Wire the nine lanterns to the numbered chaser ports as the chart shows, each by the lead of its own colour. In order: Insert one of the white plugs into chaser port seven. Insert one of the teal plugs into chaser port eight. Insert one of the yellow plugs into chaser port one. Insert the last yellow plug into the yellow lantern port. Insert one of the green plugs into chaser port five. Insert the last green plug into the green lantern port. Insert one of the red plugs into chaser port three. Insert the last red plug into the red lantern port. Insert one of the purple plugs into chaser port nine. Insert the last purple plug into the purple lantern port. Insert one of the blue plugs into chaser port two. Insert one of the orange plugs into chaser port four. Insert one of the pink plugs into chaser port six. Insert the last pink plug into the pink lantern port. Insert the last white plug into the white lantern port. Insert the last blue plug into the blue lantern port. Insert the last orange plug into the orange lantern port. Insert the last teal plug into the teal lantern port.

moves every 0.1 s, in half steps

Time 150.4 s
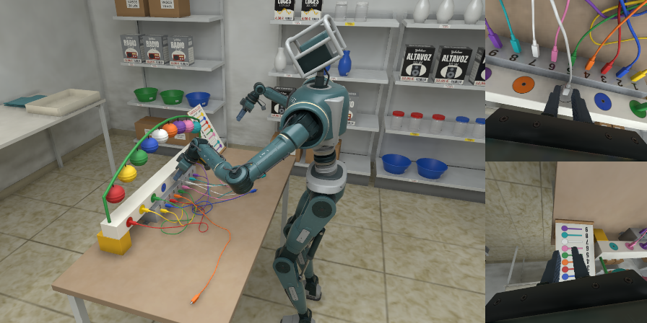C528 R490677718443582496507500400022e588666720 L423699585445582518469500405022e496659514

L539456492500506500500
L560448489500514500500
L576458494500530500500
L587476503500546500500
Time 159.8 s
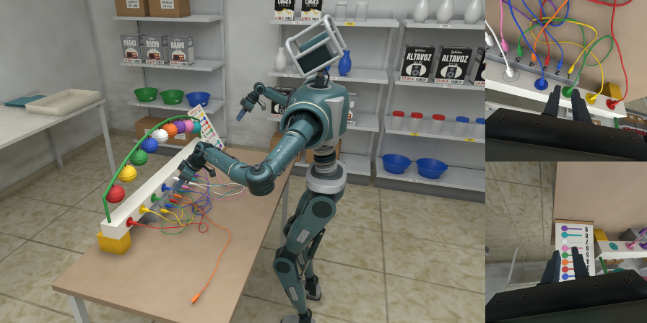C528 R490677718443582496507500400022e588666720 L431688546443582509484500401022e512643485

L533524376499462498500
L532524376500460500500
L532526378500458500500
L534526378500456500500
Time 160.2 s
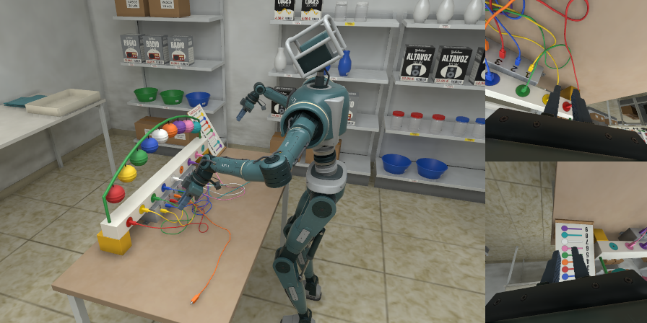C528 R490677718443582496507500400022e588666720 L439694517443582490517500401022e524630476

L534526378500456500500
L534526378499456498500
L534526378499456498500
L534524378500456500500
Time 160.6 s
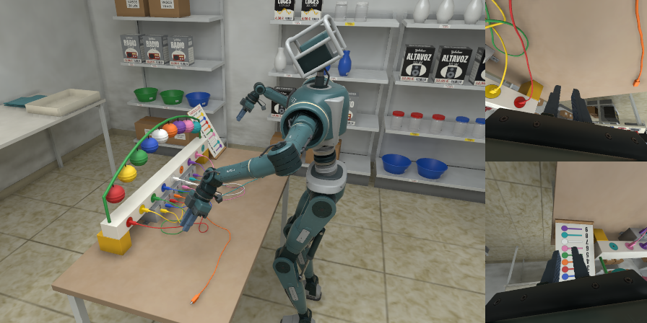C528 R490677718443582496507500400022e588666720 L445699494449582475544500410022e529618473

L535524380500456500500
L534526378500458500500e514482498
L535526380500460500500e511494496
L536524377500462500500e506496498
